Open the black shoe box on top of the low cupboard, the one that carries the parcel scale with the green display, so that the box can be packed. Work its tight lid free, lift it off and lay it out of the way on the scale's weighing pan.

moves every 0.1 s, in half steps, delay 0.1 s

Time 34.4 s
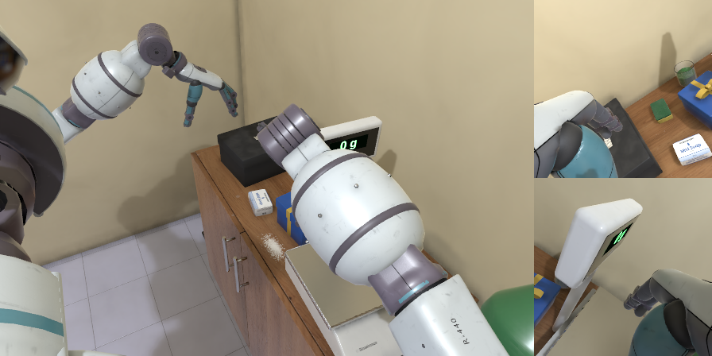C538 R530633398500600501589500545119t521486652i530630654m506630655e551601280 L456631495501600501411501455119t521513652i530370654m506370654e339637459

hold
R502500496 L498502501502504499500t500497501i500503501m500504500
R503500490e505482486 L500504503503510498500t500493501i500507501m500507500
R504500479e508466474 L499506506504518495500t500490501i500510501m500510500
R509498466e507468460 L499506508504526495500t500489500i500510500m500511500
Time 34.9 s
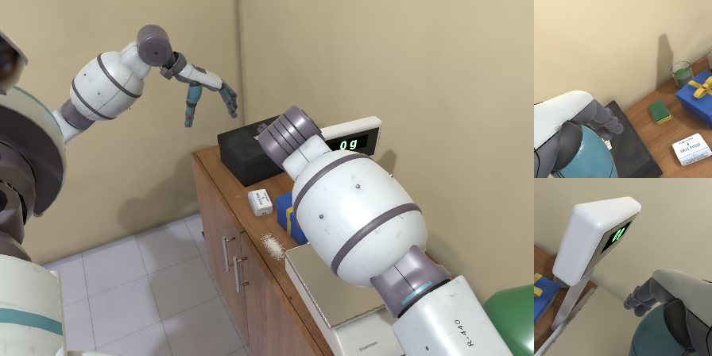C538 R530633395500600501589500545119t521486652i530630654m506630655e552597277 L456631496503600503408504462108t522506653i530378655m506377654e338638458

R512500453 L498510507505530494500t500490500i500510500m500511500
R516500442 L499510508507532492500t500490500i500510500m500511500
R518500431 L497512510508534494500t500489500i500511500m500511500
R520500421 L499512511508536494500t500494500i500510500m500510500
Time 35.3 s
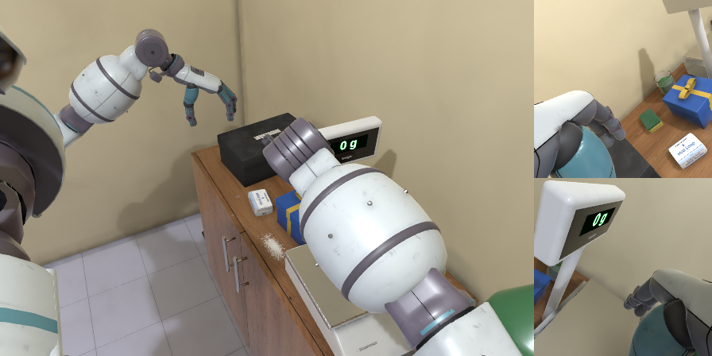C538 R533633383500600501589500545119t521486652i530630654m506630655e552595263 L455634498509599506401509486082t522494653i530391655m506391654e337641456

R521500416 L499512511510536493500t500492500i500503500m500502500
R523500412 L499512511510534493500t499500500m500501500
R523500409 L497510510509534496500t500497500i500502500m500502500
R523500409 L497510510509536496500t500495500i500504500
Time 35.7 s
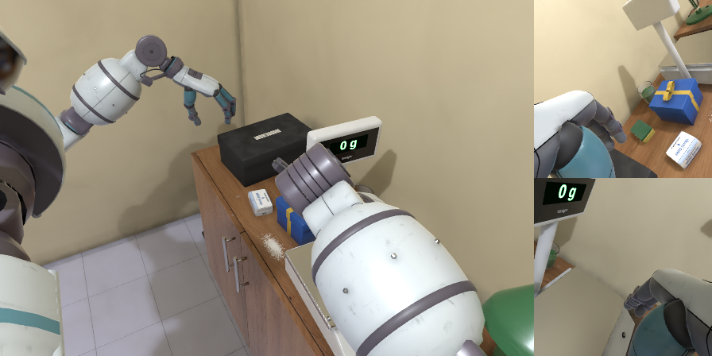C538 R538633364500600501589499545119t521486652i530630654m506630655e548594241 L455636501516598510402514514073t521489653i530395655m506395654e338642455

R523500412 L499512511512536496500t501484499i500511499m500506499
R521500416 L499514511512534496500t500499500i500501500m500501500
R519500423e459500410 L499512511512534496500i500498500
R518500431 L497512512513534497500
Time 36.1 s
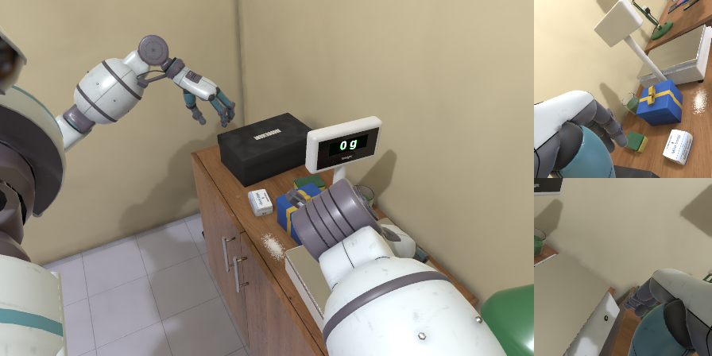C538 R542633345500600501589499546119t521486652i530630654m506630655e539592219 L455639503523596514410515541064t521483653i530400655m506398654e339642456

R518502441 L499512511513534497500
R513498452 L499512511513534497500
R508500464 L499512511514532499500
R506500478 L499512511517532499500
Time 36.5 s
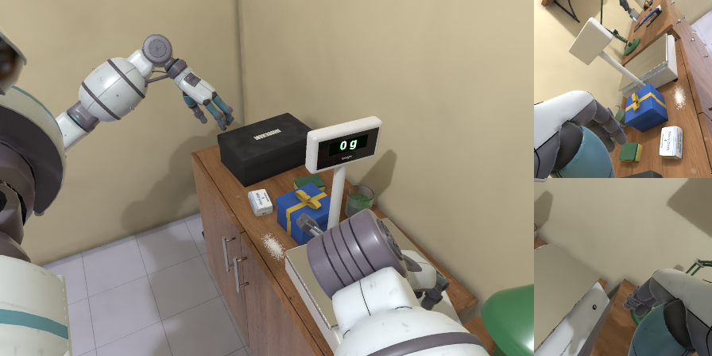C538 R545633334500600501589499545119t521486652i530630654m506630655e532590206 L455641506529594518424511564067t521486653i530398655m506398654e341639458

R504502489 L499512511517532499500
L497512512517532499500
L499512511517532499500
L499512511517532499500
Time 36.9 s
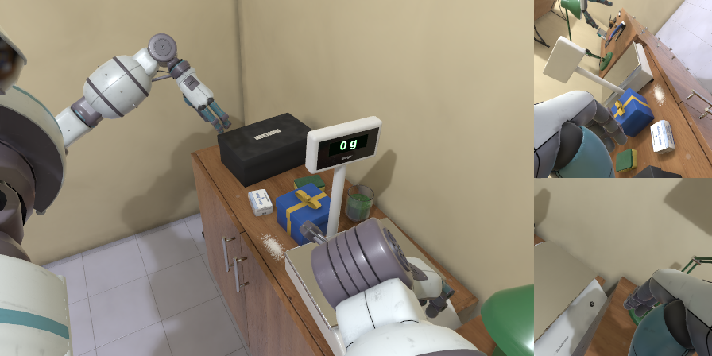C538 R545633333500600501589500545119t521486652i530630654m506630655e531590204 L455644509536591523442502582067t521486653i530398655m506398654e342637461

L499512511517532499500
L499512511518532501500
L497512510520532503500
L497512510520530503500
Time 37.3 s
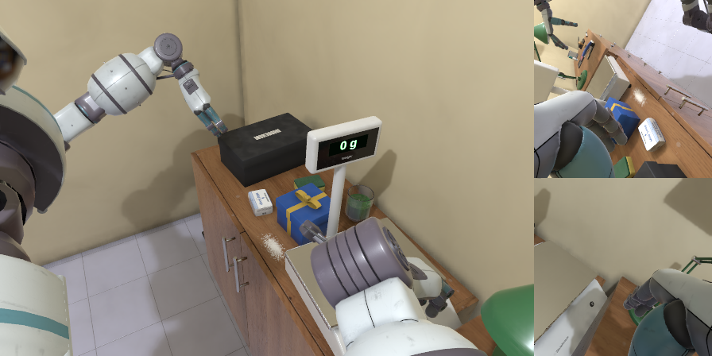C538 R545633333500600501589500545119t521486652i530630654m506630655e531590204 L455646511542587526464490593067t521486653i530398655m506398654e343633464

L499512511521530501500
L499512511521530501500
L499512511521530501500
L497512510522528503500
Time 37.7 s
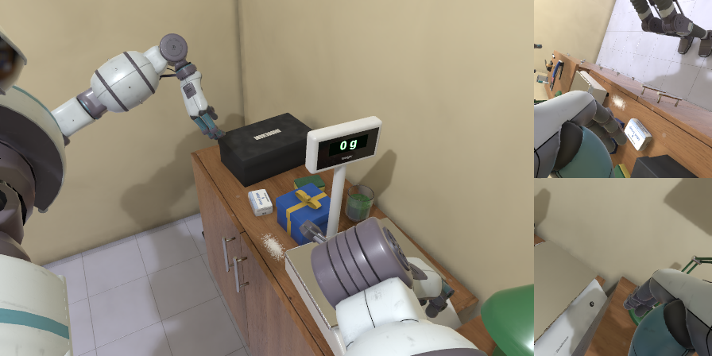C538 R545633333500600501589500545119t521486652i530630654m506630655e531590204 L455649514548583529486474596067t521486653i530398655m506398654e343629466

L497512510522528503500
L500512510522528503500
L499512511522528503500
L499512511525528503500
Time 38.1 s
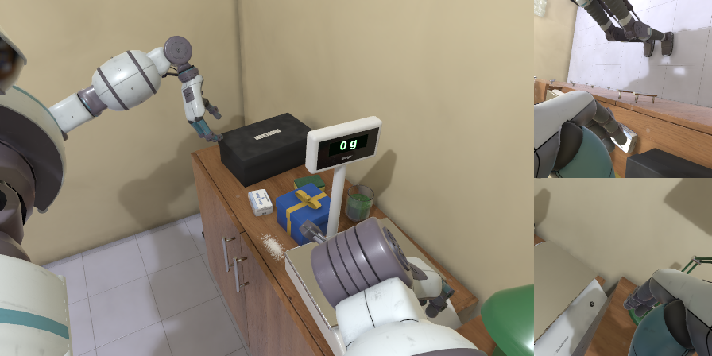C538 R545633333500600501589500545119t521486652i530630654m506630655e531590204 L455651516553578532507458590067t521486653i530398655m506398654e342626468

L497514510525528503500
L497512510525526503500
L499510511526526505500
L499512511526526505500
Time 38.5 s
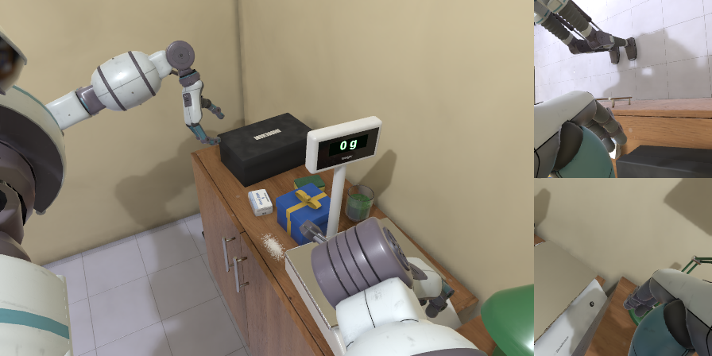C538 R545633333500600501589500545119t521486652i530630654m506630655e531590204 L455654519558573536526442577068t521486653i530398655m506398654e340623468

L499514511526524505500
L497514510526524505500
L497512510526524505500
L499512511529522505500
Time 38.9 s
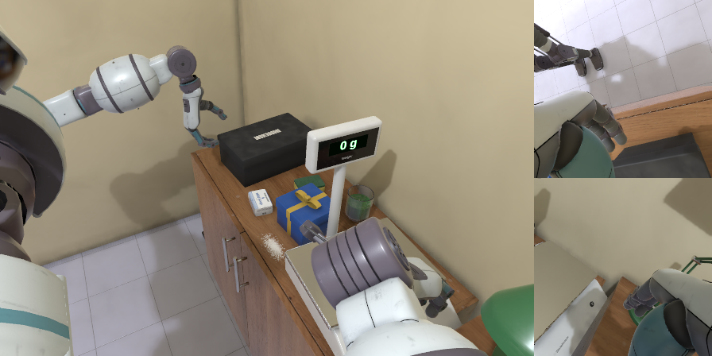C538 R545633333500600501589500545119t521486652i530630654m506630655e531590204 L455657521563567538541429557068t521486653i530398655m506398654e337621468

L500516510529522505500
L500524510530522502500
L502544509528516494500
L504574509527510482500
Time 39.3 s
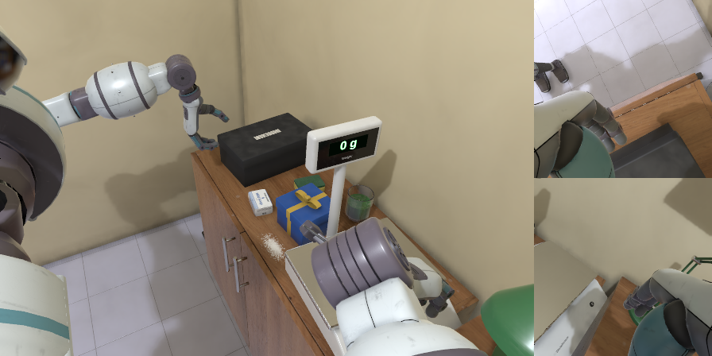C538 R546633333500600501589500545119t521486652i530630654m506630655e531590204 L456662524569559542548419533068t521486653i530398655m506398654e332622464

L505586506523504477500e461542452
L504578505517500477500e458502472
R500498500 L502558503513498480500e466482486
L501546502509498486500e478480494
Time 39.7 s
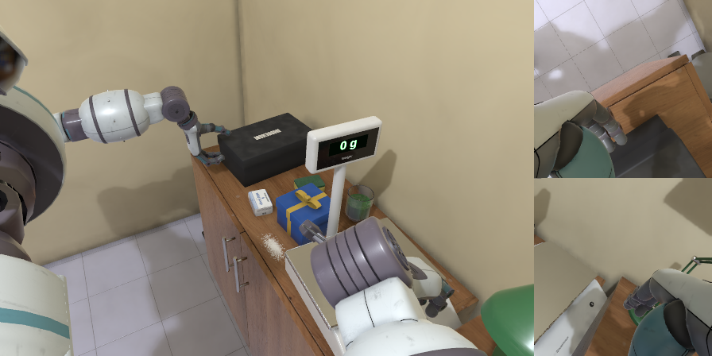C538 R545633333500600501589500545119t521486652i530630654m506630655e531590204 L457678525578541547535409521068t521486653i530398655m506398654e325626458

L501524502506500491500e487482500
L499514498
L500502500
hold
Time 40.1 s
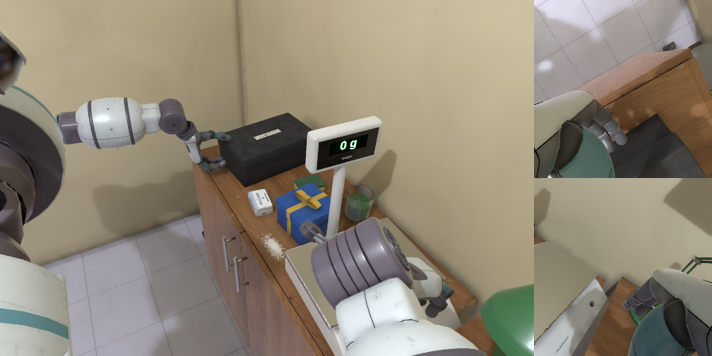C538 R545633333500600501589500545119t521486652i530630654m506630655e531590204 L458681526580536548531407519068t521486653i530398655m506398654e323623458

hold
L503502500
L507504500e506488511
L510504500500498500500e507482515
L510504500e507482515
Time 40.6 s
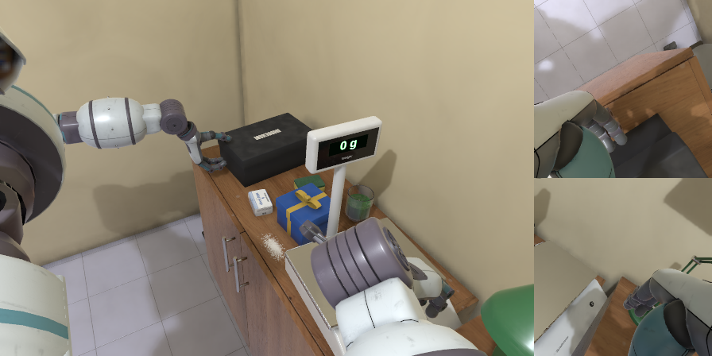C538 R545633333500600501589500545119t521486652i530630654m506630655e531590204 L459681526580537548531407519068t521486653i530398655m506398654e324621460

L509506498e508482514
L510504500e508482514
L510504500e508482514
L510506503e508484514
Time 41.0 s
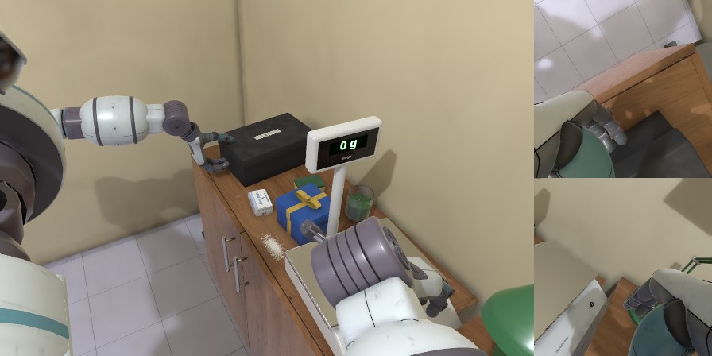C538 R545633333500600501589500545119t521486652i530630654m506630655e531590204 L461682525579536549531407519068t521486653i530398655m506398654e326618463

L510500507e510486513
L509498508e510486513
L509500506e510484513
L508500504e510486513
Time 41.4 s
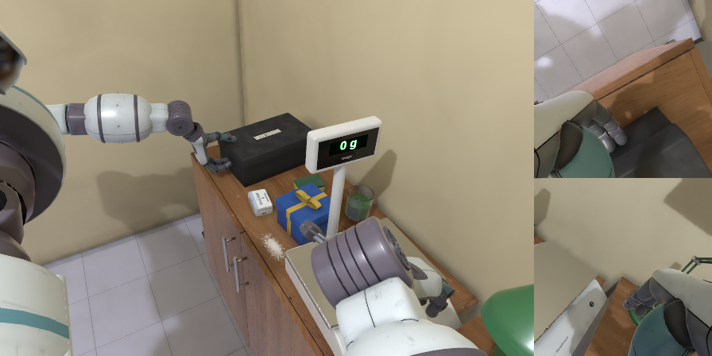C538 R545633333500600501589500545119t521486652i530630654m506630655e531590204 L463683527579537549531407519068t521486653i530398655m506398654e328615465

L510496507e510486513
L509504506e510484513
L510498507e511486511
L509498508e510488510
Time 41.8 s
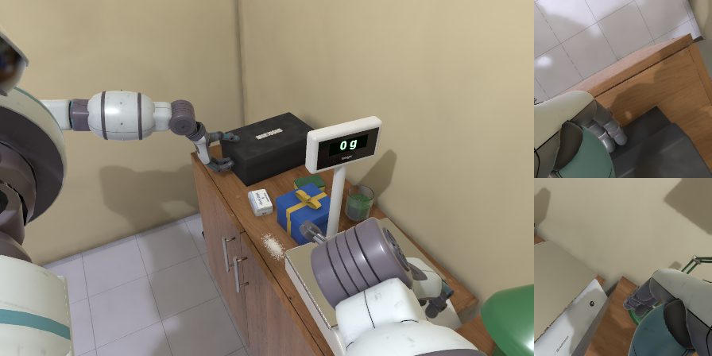C538 R545633333500600501589499545119t521486652i530630654m506630655e531590204 L465682528579536549531407519068t521486653i530398655m506397654e330612468

L509502506e510490510
L511500504e510490510
L509500506e510490510
L509500508e510488510
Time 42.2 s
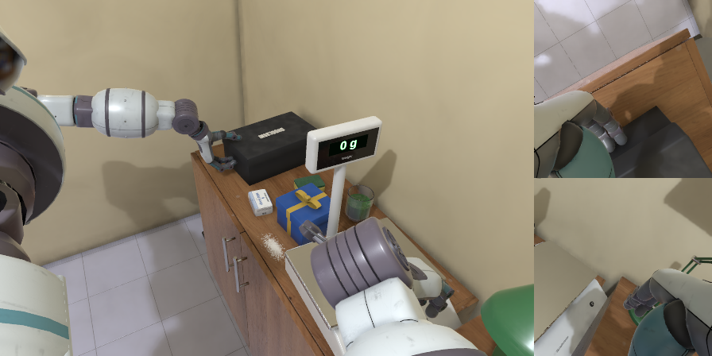C538 R545633333500600501589500545119t521486652i530630654m506630655e531590204 L467682529579537549531407519068t521486653i530398655m506397654e333610470

L510500507e512492509
L509500506e510496507
L509500506e509498506
L509500506e509498506
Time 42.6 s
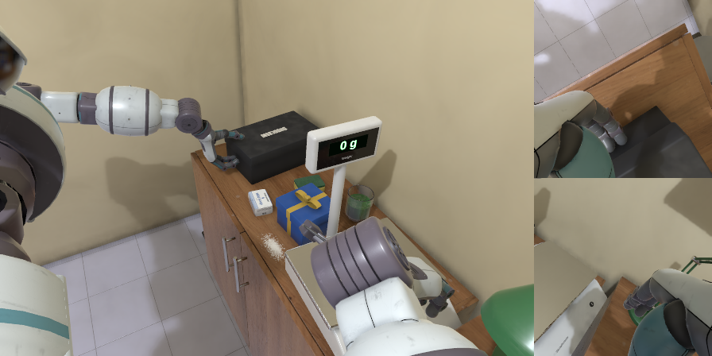C538 R545633333500600501589500545119t521486652i530630654m506630655e531590204 L469683530579537549531407519068t521486653i530398655m506397654e335608472

L510498507e509498506
L508502507e508502504
L509498508
L500500500
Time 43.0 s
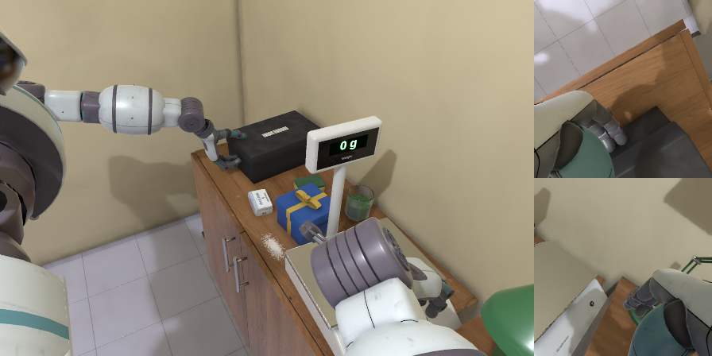C538 R545633333500600501589500545119t521486652i530630654m506630655e531590204 L471682531579537548532407519068t521486653i530398655m506397654e337608473

R501502502
hold
hold
hold
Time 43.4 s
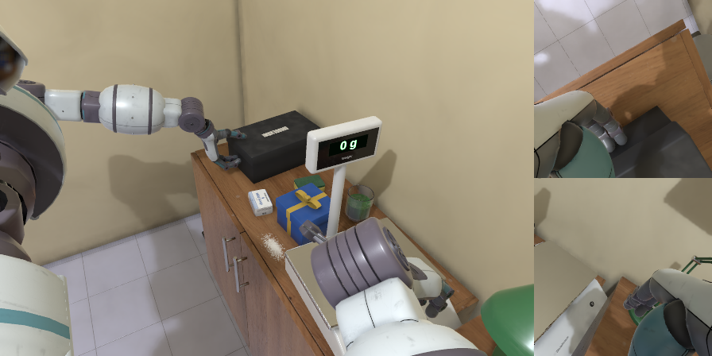C538 R545633333500600501589500545119t521486652i530630654m506630655e531590204 L471682531579537548532407519068t521486653i530398655m506397654e336608473

hold
L505500504
L510500507
hold
Lm499502501
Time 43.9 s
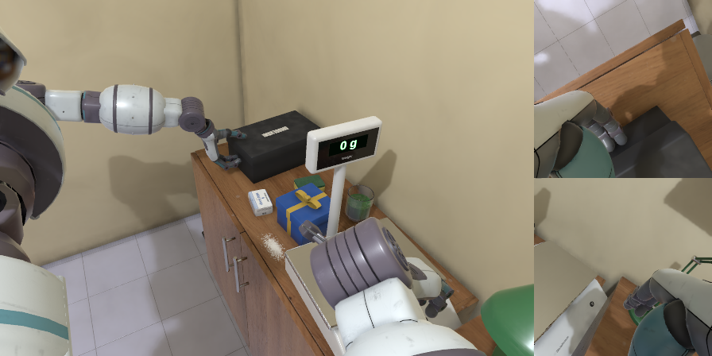C538 R545633333500600501589499545119t521486652i530630654m506630655e531590204 L471682531579538548532407519068t521486653i530398655m506396654e337608473

hold
hold
L503500500t500498500i500502500m500502501
L499500498t500495500i500505500m500505501
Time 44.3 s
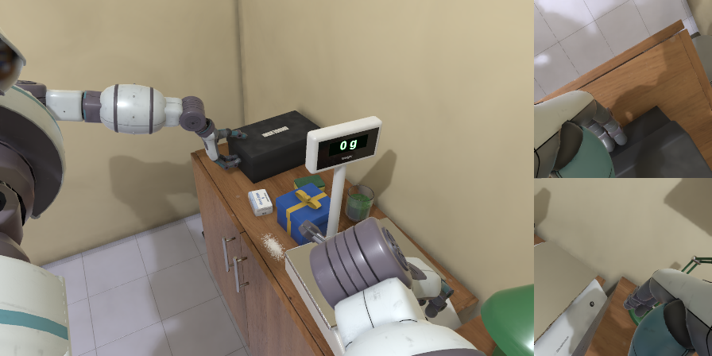C538 R545633333500600501589500545119t521486652i530630654m506630655e531590204 L471682531579538548533407519068t521486653i530398655m506397654e337608473

L499500498m500505500
Lt500495500i500505500m500505500
L500498500t500496500i500505500m500506500
L499500498t500496500i500505500
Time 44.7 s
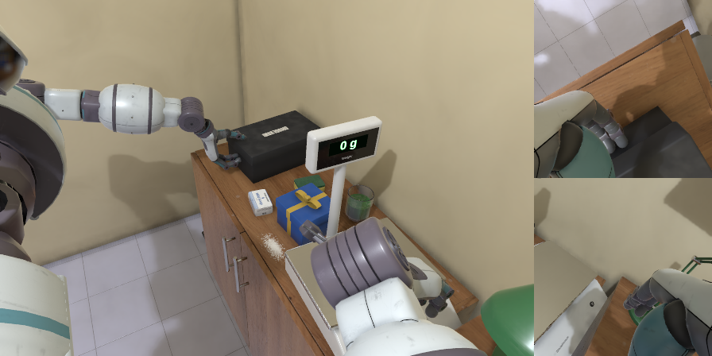C538 R545633333500600501589500545119t521486652i530630654m506630655e531590204 L470682531579537548532407519057t521480653i530405655m506401655e336607473

Lt500497500i500505500m500506500
Lt500497500i500506500m500506500
L500500500t500496500i500506500m500506500
Lt500496500i500506500m500506500
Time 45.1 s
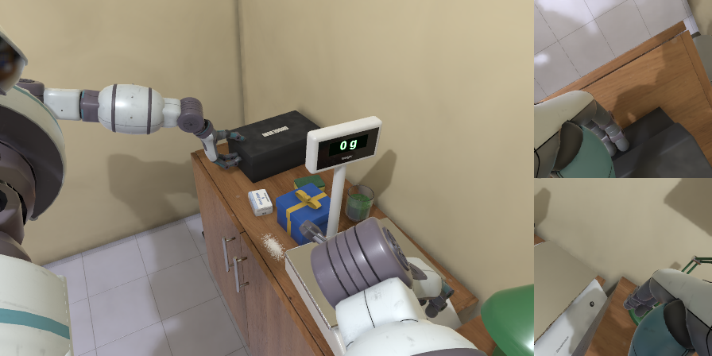C538 R545633333500600501589500545119t521486652i530630654m506630655e531590204 L470683531579537548532407519047t522477653i530411655m506406655e336606473

L502498499t500496500i500506500m500506499
L502498499t500496500i500506500m500506499
L500498500t500496500i500507500m500506500
L500500500t499500500i500507499m500505500
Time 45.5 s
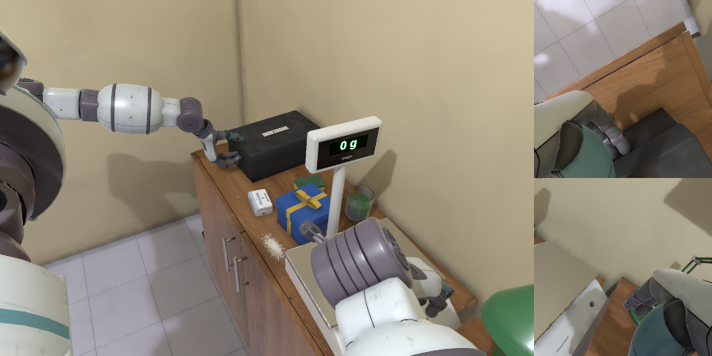C538 R545633333500600501589500545119t521486652i530630654m506630655e531590204 L470682531579537548532407519038t522473654i530416655m506412655e336606473

Li500508499m500505500
L502500499i500503499m500506499
Lm500506500
L502500499m500506500
